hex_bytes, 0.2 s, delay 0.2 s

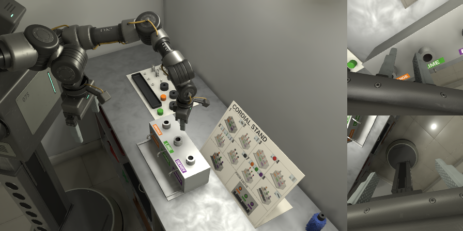R -247 660 608, 0 100 0, -21 0 -98, 110. L 46 987 899, 0 100 0, -30 0 -96, 32. Base. Camera 1171, 0 72 69, 100 0 0

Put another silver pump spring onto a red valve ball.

8008008008008008000006EE5E98467FD7F778FB47800800800
